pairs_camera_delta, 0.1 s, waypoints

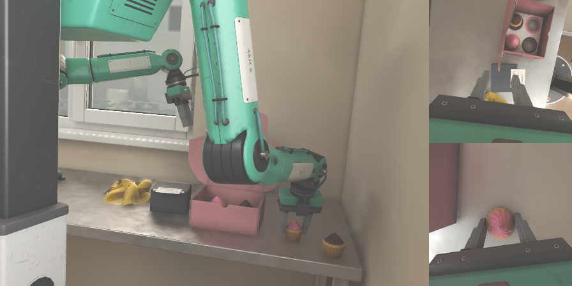R 222 239 1098, -9 88 47, 100 7 6, 50. L -89 -68 1299, 27 96 6, -22 12 -97, 40. Base. Camera 1187, 7 -99 -14

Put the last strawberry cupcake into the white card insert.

R: position x=-4 y=-38 z=+1 rotation rx=+0.1 ry=+0.0 rz=+0.0 grip=-1 | L: position x=+0 y=+0 z=+0 rotation rx=+0.0 ry=+0.0 rz=+0.0 | base forward=+0 left=+0 turn_left=+0.0
